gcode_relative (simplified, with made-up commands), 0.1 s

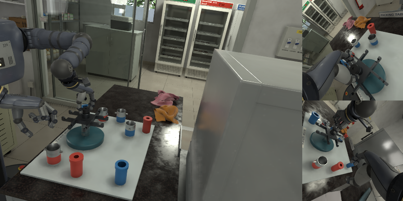R 525 -270 227, 34 6 -94, 53 81 24, 47, tips 15 16 124, 23 77 125, 6 77 125, -10 40 66, -21 40 59. L 526 -2 173, -1 0 -100, -25 -97 1, 38, tips 15 -20 125, 24 -73 126, 6 -73 125, -10 -40 66, -21 -39 59. Camera 935 -724 599, -16 90 -40, 97 23 13

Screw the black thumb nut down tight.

T2 G91 G1 X0.0 Y0.0 Z0.0 A0.0 B-0.2 C-1.2 S12.5
T2 M100 (thumb) 0.0 -1.7 0.1
T2 M100 (index) 0.1 2.3 0.1
T2 M100 (middle) 0.0 2.1 0.1
